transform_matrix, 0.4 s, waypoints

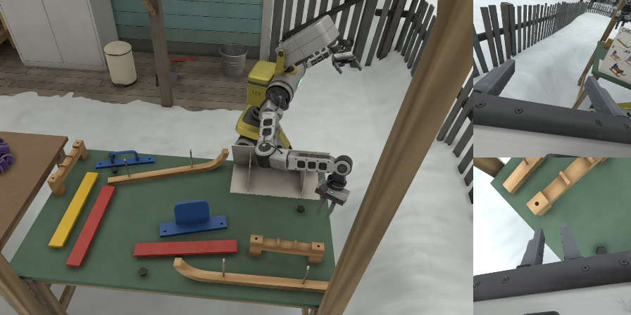R 377 -596 210, -9 -36 -93, -97 25 0, 26. L 317 404 265, 59 -78 -19, -80 -60 -3, 110. Base. Camera 354 -1517 1318, -24 68 -69, 93 36 2
right matrix: -0.229 -0.969 -0.091 0.377 -0.900 0.246 -0.359 -0.596 0.371 0.000 -0.929 0.210; gripper: 0.026
left matrix: 0.093 -0.799 0.594 0.317 -0.165 -0.601 -0.782 0.404 0.982 -0.026 -0.188 0.265; gripper: 0.110
base: 0.000 0.000 0.000

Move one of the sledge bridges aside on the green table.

right matrix: -0.037 -0.999 -0.008 0.335 -0.919 0.037 -0.392 -0.639 0.392 -0.007 -0.920 0.196; gripper: 0.092
base: 0.000 0.000 0.001
